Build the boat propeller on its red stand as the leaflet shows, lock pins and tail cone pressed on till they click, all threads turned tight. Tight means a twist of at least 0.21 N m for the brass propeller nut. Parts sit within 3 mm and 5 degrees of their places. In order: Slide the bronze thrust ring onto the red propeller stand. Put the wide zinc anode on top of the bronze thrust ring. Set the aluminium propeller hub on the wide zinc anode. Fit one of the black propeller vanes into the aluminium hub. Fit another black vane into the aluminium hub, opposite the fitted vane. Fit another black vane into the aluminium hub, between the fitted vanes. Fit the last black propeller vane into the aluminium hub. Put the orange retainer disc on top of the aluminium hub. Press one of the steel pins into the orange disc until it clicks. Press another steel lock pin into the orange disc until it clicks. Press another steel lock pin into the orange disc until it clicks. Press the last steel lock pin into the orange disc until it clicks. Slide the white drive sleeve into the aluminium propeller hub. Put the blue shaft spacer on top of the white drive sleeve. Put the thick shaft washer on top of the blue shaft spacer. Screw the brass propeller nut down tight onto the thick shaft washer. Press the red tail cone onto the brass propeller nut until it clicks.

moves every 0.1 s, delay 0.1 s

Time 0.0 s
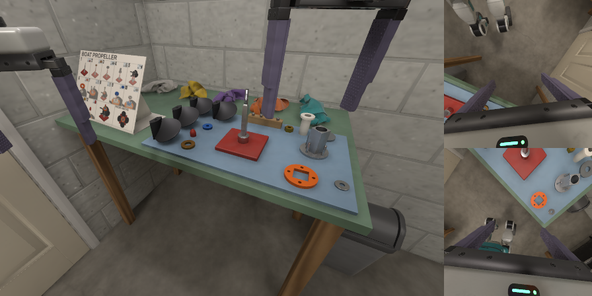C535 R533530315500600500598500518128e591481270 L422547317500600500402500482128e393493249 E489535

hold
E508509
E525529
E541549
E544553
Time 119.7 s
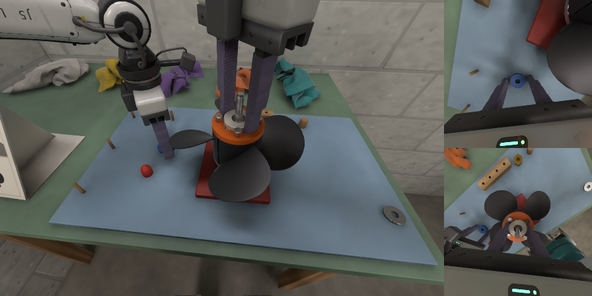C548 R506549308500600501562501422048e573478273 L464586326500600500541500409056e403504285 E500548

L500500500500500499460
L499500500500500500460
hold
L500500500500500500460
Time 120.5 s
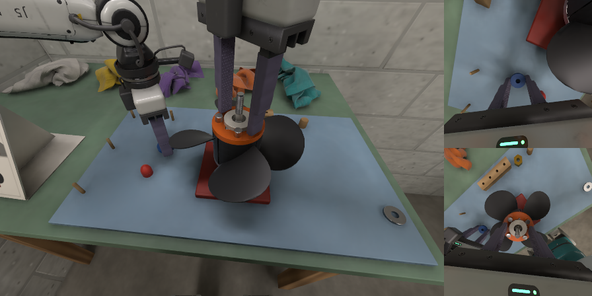C548 R506547308500600501562501422061e573478272 L464583326500600500541500409041e402503284 E500548

R520472513e508497494 L504457499
R533479518500500500489e517501495 L512451496500498501500
R544495517e528507497 L522452491500496501500
R549511507e538510493 L531455487500495500500
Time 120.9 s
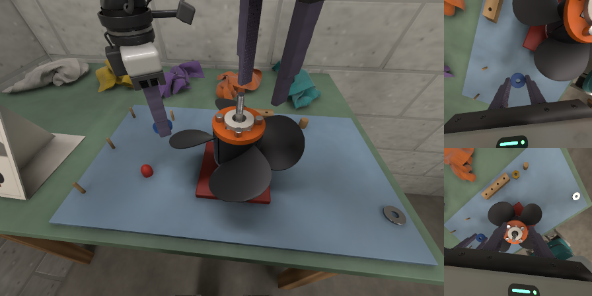C548 R517538314500600502562502422058e578477271 L468565325500600500543500410041e405497282 E500548

R548521491e544510486 L536458485499494500500
R545524479e545511481 L537460484499493500500
R544525475e544514478 L538460484500494500500
R543526474499499499500e543518477 L538460484500494500500
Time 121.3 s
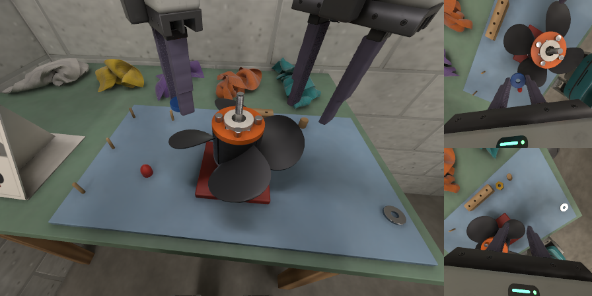C548 R537548309499600502562502422050e596482265 L483547318500600500551500414041e417488281 E500548

R543526474e541522476 L537460484500493500500
R543526474e542532478 L536464485500493500500
R543526474e542539477 L535471485500494500500
R543527474 L528486489500496500500
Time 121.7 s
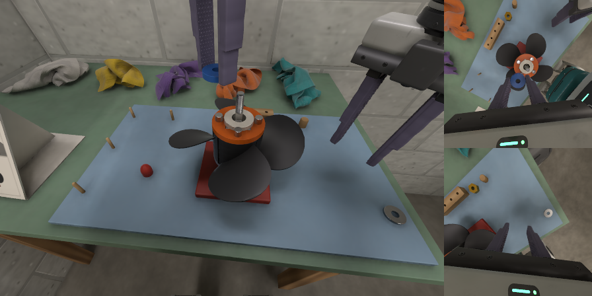C548 R556559297500600501563501422050e616493254 L499530311500600500559500420041e433480277 E500548

R542526474 L517507493500497500500
R540526475e530553470 L508517496
R539527477e523554469 L502513499
R531527482 L500506501
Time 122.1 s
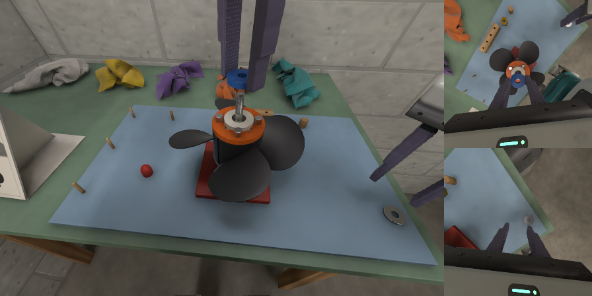C548 R575571286499600501563501422050e632515241 L506532308500600500562500422041e440479276 E500548

R516526491499500499500 L500503501
R506522497
R502514499
R501506500
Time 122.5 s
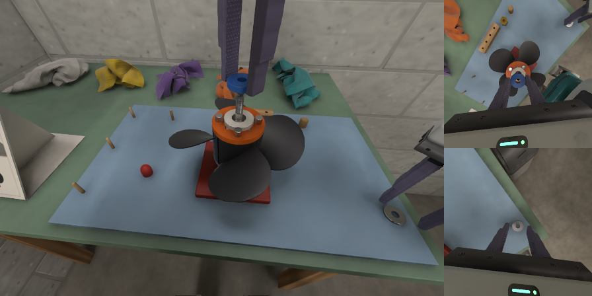C548 R581582282500600500563500422050e636529232 L506533308500600500562500422041e439479277 E500548

R500502501
hold
hold
hold
R499505500 L500503499
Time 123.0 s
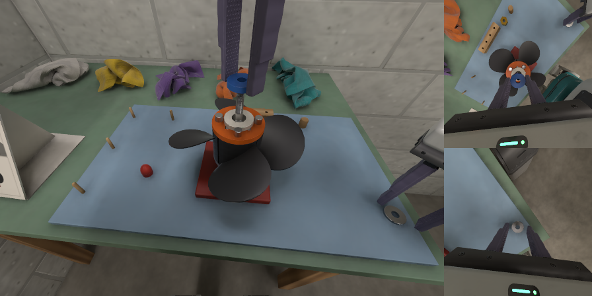C548 R581583282500600500563500422050e636529232 L506533308500600500562500422041e439479277 E500548

R499509500499501501500 L500506498
R499508499 L500507499
R500505500500500500500 L500508500
L500509500
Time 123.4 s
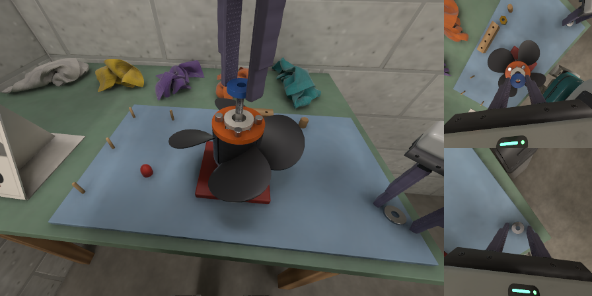C548 R581585282499600499562500422050e636530232 L506536308500600500562500422041e438480278 E500548

L500511500
L500514500e497500501
L500516500
L500515500
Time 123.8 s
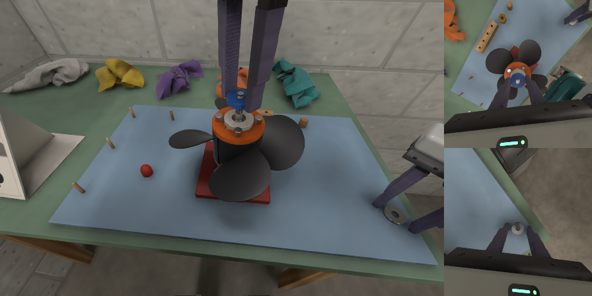C548 R581586282500600500562500422050e636530232 L506542308500600500562500422041e437481278 E500548

L500514500500500499500
L500510500
L500507500
hold
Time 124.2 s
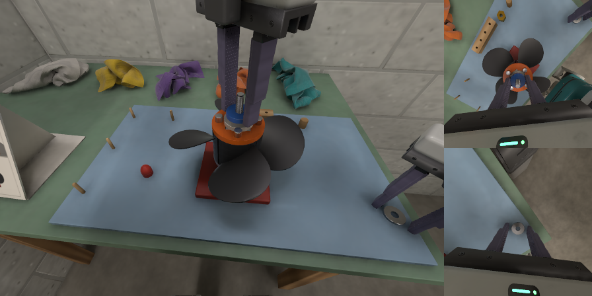C548 R581586282500600500562500422050e636530232 L506547308501600500562499422041e436482280 E500548

L500501500
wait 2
R500500500500500500460 L500500500500500500511
R500500500500500500460
R500500500500500500460
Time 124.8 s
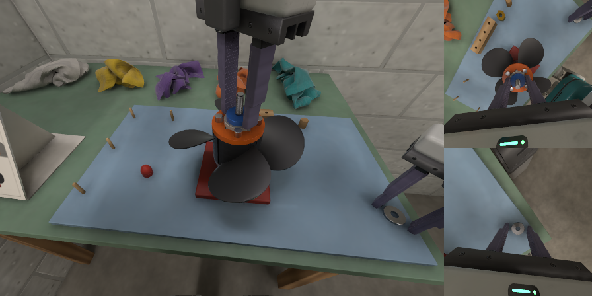C548 R581586282500600500562500422050e636530232 L506548308501600500562499422041e436482280 E500548

R500500500500500500460
R500500500500500500490
R500500500500500500490
R499495500500500500490 L500495500
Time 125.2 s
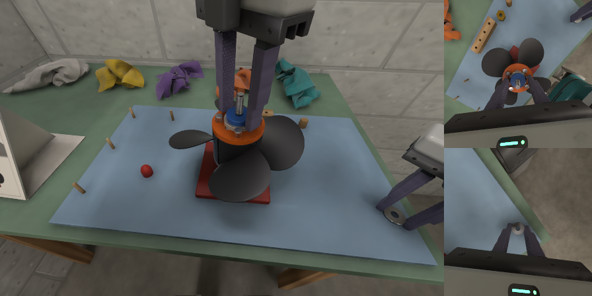C548 R581586282500600500562500422035e636530232 L506548308501600500562499422052e436482280 E500548

R499486500 L500486500
R494474502 L490481500500500500497
R484463506 L473483499
R471459510 L458492499
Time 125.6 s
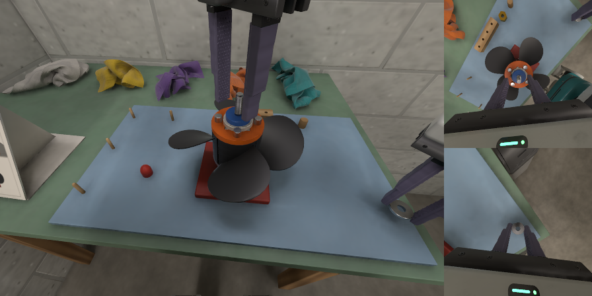C548 R577575283500600500562500422035e634523236 L501541308501600500562500422051e431480278 E500548

R461463513 L450507499500500501495e456502491
R456468515 L447517499500500501494e454506490
R455469515 L447519498e452510489
R455469515 L447519498500500501496e454514488
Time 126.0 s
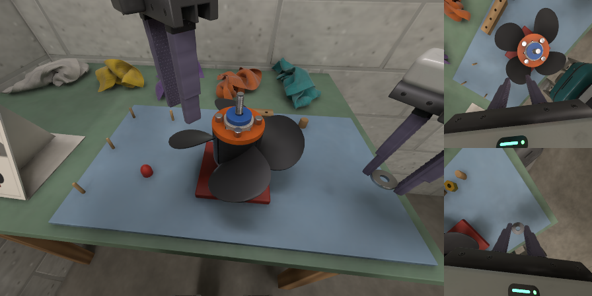C548 R559560289500600499562499422035e623502251 L478546307500600500562500422043e411483273 E500548

R456469516 L447518498e456516486
R456469516 L454522499e463517488
R455469515 L468529499e473517493
R455469515 L483536500e484515500
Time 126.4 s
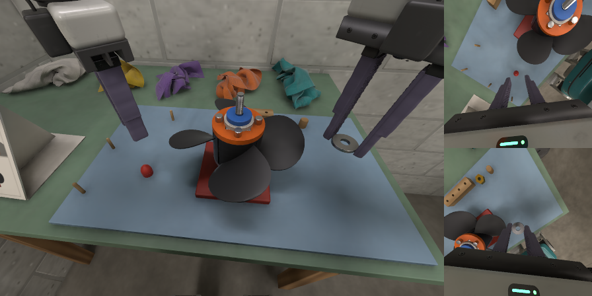C548 R542548295500600499562499422035e610490260 L460555307500600501562501422039e397489269 E500548

R456469516 L494539500e493513505
R456469516 L499538500e497511507
R456469515 L500532500
R458474514e454487510 L500523500
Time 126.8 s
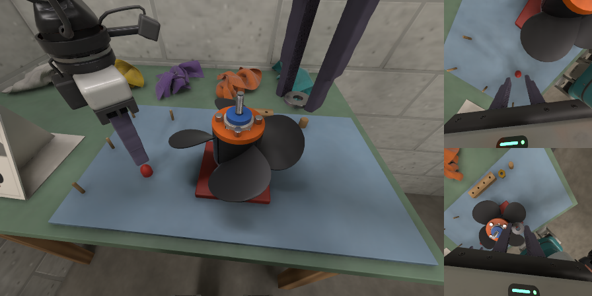C548 R522533302500600499562499422035e590480267 L457571307499600500562501422039e392495270 E500548

R461483513e458492508 L500513500
R470496511e470498508 L500506500
R483512507e487503507 L500503500
R493517504e499504505
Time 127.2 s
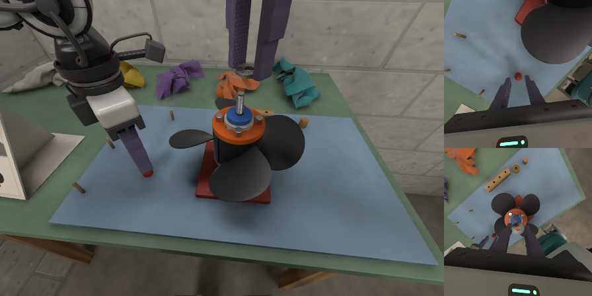C548 R507529307500600499563499422035e572477272 L457576307499600500562501422039e392497272 E500548

R498513501
R500507500
hold
R500501500
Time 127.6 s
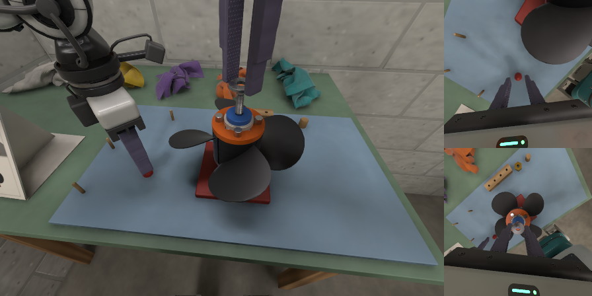C548 R506534308500600500562500422035e572478273 L457577307499600500562501422039e392497272 E500548

hold
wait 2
R500502500
R501505500
R501506500
